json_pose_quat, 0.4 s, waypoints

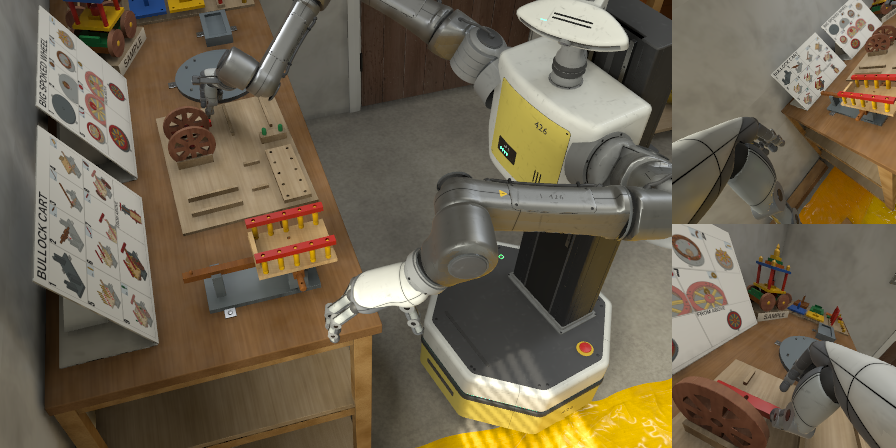R 659 -589 63, 30 -11 -95, -17 -98 6, 14, tips 15 29 134, 17 72 136, 7 47 80, -11 44 71. L 688 320 293, 0 0 -100, -86 52 0, 104, tips 9 10 133, 25 -112 135, 7 -113 135, -11 -113 131. Base. Camera 996 826 1174, -29 -60 -74, -88 47 -3
{"right": {"position": [0.659, -0.589, 0.063], "rotation": [0.041, 0.984, -0.080, 0.156], "gripper": 0.014, "thumb": [0.015, 0.029, 0.134], "index": [0.017, 0.072, 0.136], "middle": [0.007, 0.047, 0.080], "ring": [-0.011, 0.044, 0.071]}, "left": {"position": [0.688, 0.320, 0.293], "rotation": [0.002, -0.492, 0.871, 0.001], "gripper": 0.104, "thumb": [0.009, 0.010, 0.133], "index": [0.025, -0.112, 0.135], "middle": [0.007, -0.113, 0.135], "ring": [-0.011, -0.113, 0.131]}, "base": [0.000, 0.000, 0.000]}

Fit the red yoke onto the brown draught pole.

{"right": {"position": [0.659, -0.588, 0.058], "rotation": [0.040, 0.984, -0.079, 0.156], "gripper": 0.015, "index": [0.016, 0.072, 0.136]}, "left": {"position": [0.688, 0.319, 0.293]}}
